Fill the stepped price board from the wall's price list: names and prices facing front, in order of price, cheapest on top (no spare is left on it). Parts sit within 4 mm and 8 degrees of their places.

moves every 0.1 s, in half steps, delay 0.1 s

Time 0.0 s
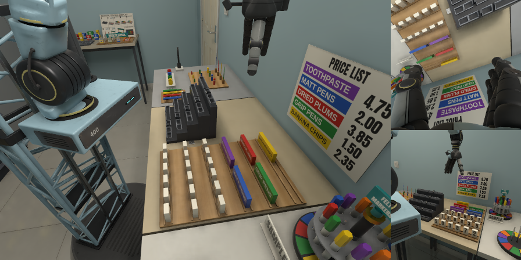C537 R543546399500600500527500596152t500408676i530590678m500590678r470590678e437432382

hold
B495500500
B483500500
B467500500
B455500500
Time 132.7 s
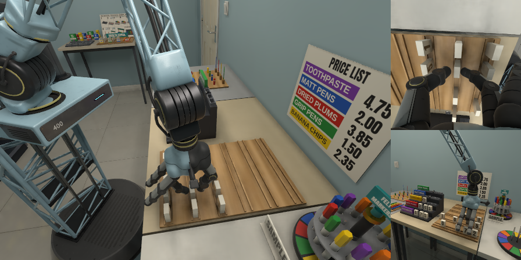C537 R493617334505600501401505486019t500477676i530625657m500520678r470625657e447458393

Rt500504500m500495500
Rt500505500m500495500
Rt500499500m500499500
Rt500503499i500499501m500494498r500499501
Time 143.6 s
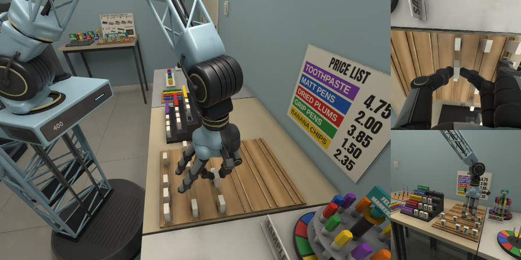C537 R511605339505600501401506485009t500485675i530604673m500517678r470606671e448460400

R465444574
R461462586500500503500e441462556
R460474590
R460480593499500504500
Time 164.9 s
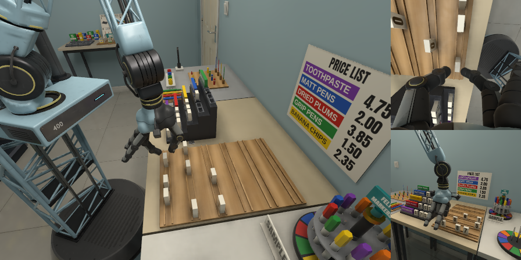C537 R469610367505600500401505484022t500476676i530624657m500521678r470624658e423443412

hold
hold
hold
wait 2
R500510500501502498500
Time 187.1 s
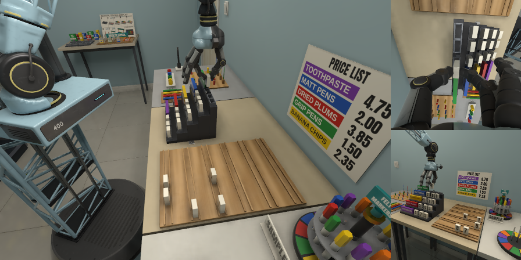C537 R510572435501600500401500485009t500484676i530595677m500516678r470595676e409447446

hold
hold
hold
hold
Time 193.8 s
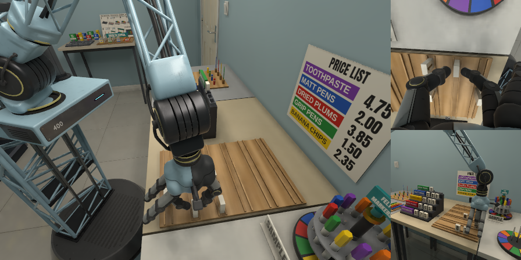C537 R495617321505600500401505485022t500476676i530625657m500522678r470625657e451463389

hold
hold
hold
Rt500502500m500498500
Rt500505500m500495500
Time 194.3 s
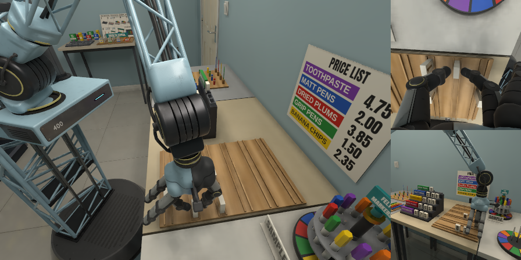C537 R495617321505600500401505485022t500476676i530625657m500522678r470625657e452463389

hold
Rt500505500m500495500
Rt500505500m500495500
Rt500505500m500495500
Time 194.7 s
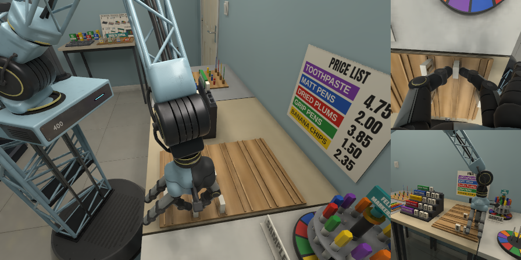C537 R495617321505600500401505485013t500481676i530625657m500517678r470625657e451463389

Rt500502499i500499501m500496498r500499500
Rt500505498i500495504m500491496r500497503
Rt500508496i500493506m500485493r500493506
Rt500509496i500493506r500492506
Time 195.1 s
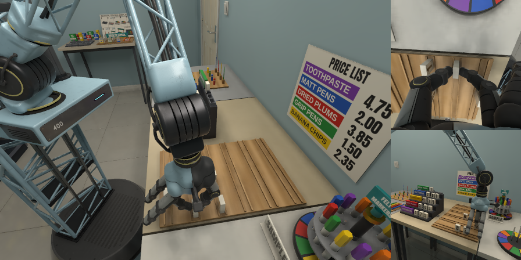C537 R495617321505600500401505485010t500482676i530622659m500516678r470623658e451463389

R500498500t500510496i500492506m500485494r500491507
R502486501t500509497i500492506r500492506
R502472507i500492506
R506456528i500492505r500499501
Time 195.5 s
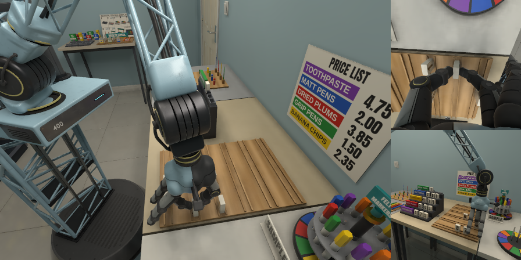C537 R495615321505600500401505485009t500483675i530613666m500515678r470609670e451463389

R515446552i500492505
R522442573502500501500i500492505
R526444584i500492505
R525448588500500503500
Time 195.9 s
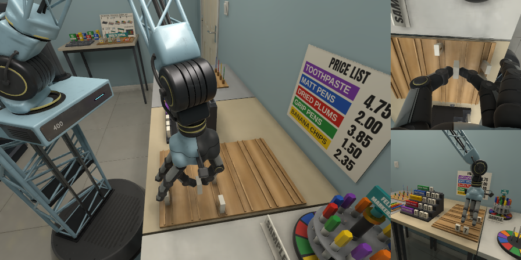C537 R499604333505600501401505485009t500483676i530604672m500515678r470609670e445457398

R525450591
R527450592
R527452589500500503500
R527454592
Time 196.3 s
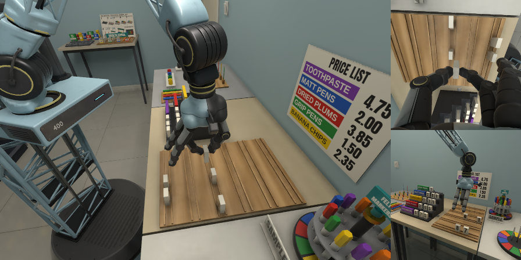C537 R505593353504600500401504486009t500483676i530599675m500515678r470609670e436451412

R527454592
R524454592e468492551
R524454592500500503500e469494549
R523458597e470494542
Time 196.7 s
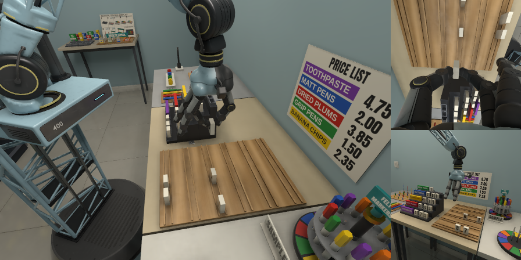C537 R510583373503600500401503486009t500483676i530599675m500515678r470609670e428448423

R520460594e468494538
R513466597
R510472601
R503480604500498503500
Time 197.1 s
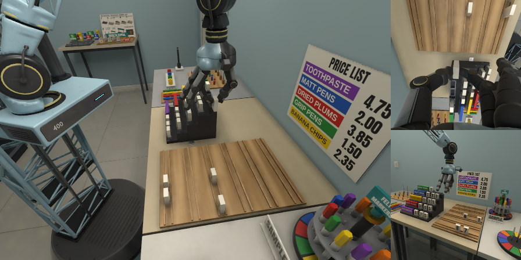C537 R514574395502600500401502486009t500483676i530599675m500515678r470609670e421447432

R496486603
R490492594
R488498580
R493500555
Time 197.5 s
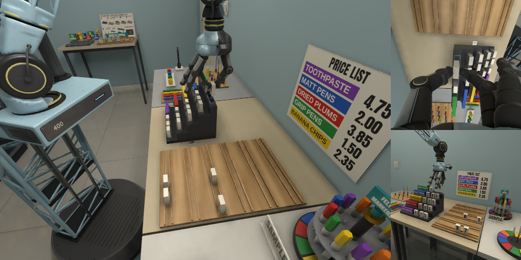C537 R513572416501600500401501485009t500483676i530599675m500515678r470609670e415447440

R497500533
R497500513
R498500503
hold
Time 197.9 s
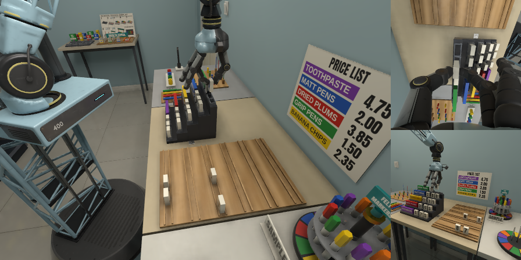C537 R512572422501600500401501485009t500483676i530599675m500515678r470609670e412447443

hold
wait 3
R496510499500500497500
R494520498499502494500
R493522499499502494500
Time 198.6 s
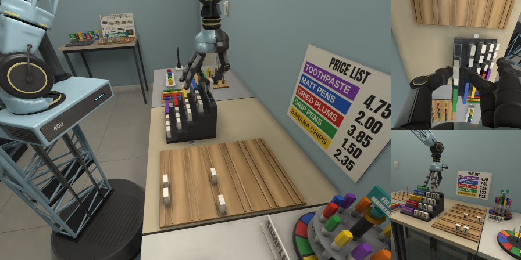C537 R512573422501600500401501485009t500483676i530599675m500515678r470609670e412446443

R497520500
R500516500
R500514500
R498514499
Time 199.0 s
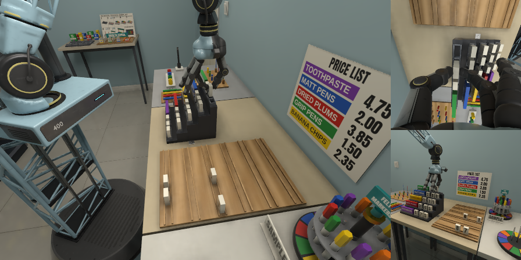C537 R511577422504600500401504486009t500483676i530599675m500515678r470609670e412447443

R498512499
R500510500
R500508500
hold
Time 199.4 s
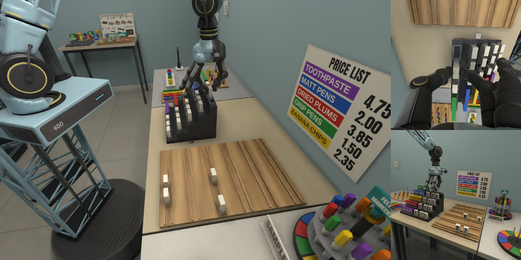C537 R511580422504600500401504486009t500483676i530599675m500515678r470609670e414448444

hold
hold
R498502499t500507498m500488496r500499500
Rt500502499m500496499r500499500
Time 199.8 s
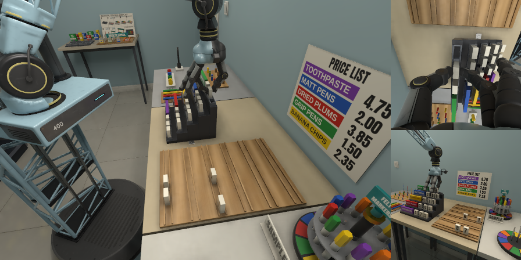C537 R511580422504600500401504486009t500483676i530599675m500515678r470609670e414448444

Rt500499500m500501500r500501500
R498502499r500501500
Rt500499500m500501500r500499501
R498500499t500499500m500501500r500500501
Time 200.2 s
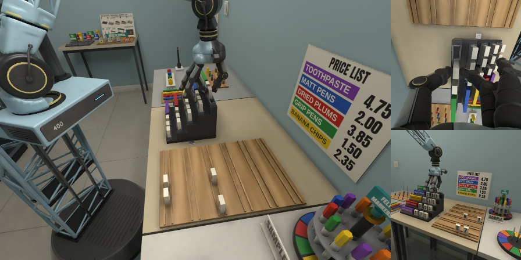C537 R511581422504600500401504486012t500482676i530599675m500517678r470609670e414448444

R498498499t500497500m500503500
R498494499t500494500i500508495m500505500r500506496
R500484500t500495500i500514491m500504500r500510492
R501472496t500497500i500519487r500510492
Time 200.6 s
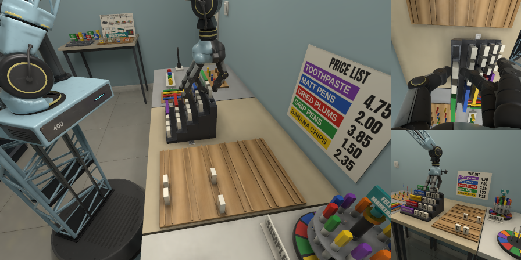C537 R511580422504600500401504486019t500478676i530602673m500520678r470610669e413448444

R503466477i500515489r500506495
R504468455i500512490r500506495
R511482427i500508494
R513500406i500505496
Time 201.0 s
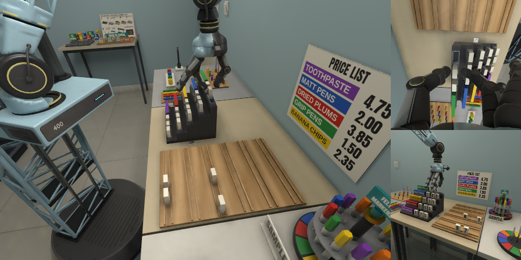C537 R512573416504600500401504486022t500476676i530620660m500522678r470614666e412445441

R509520401r500512490
R503534401
R499546408501500498500i500503497
R496552411r500503497
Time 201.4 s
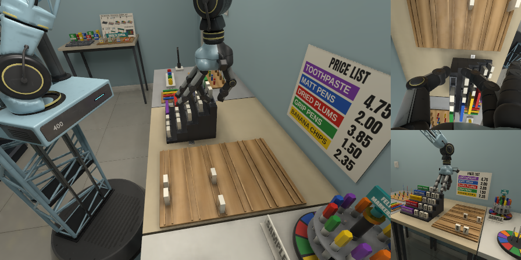C537 R513578394504600500401504486022t500476676i530621661m500522678r470623658e419446433

R495556412
R495558415
R494560417498500499500
R492560415i500504496
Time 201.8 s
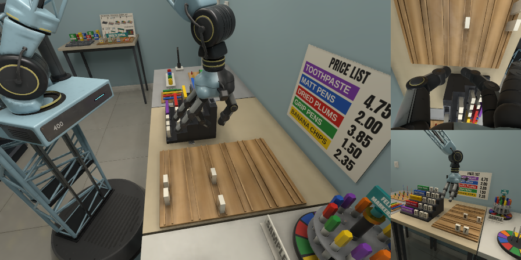C537 R512591375504600501401504485022t500476676i530622660m500522678r470624657e430450425

R492560415
R494558417501500498500e551530454
R495552425
R495544435
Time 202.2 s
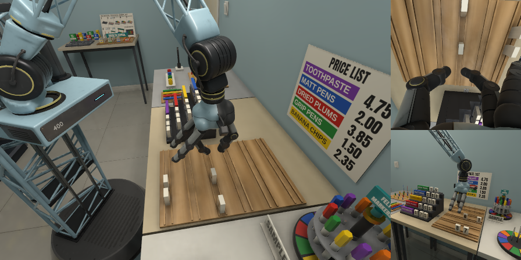C537 R511604357504600501401504485022t500476676i530622659m500522678r470624657e442457416

R494532455498500499500
R497518472
R499508489
hold
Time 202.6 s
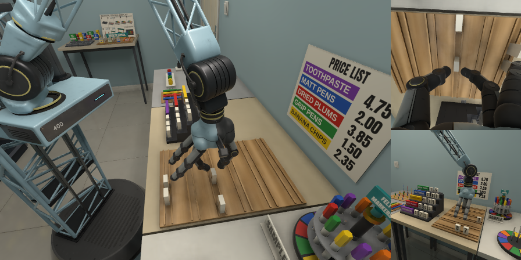C537 R510610348505600501401505485022t500476676i530622659m500522678r470624657e448461409

hold
hold
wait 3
R500510500
R500522500
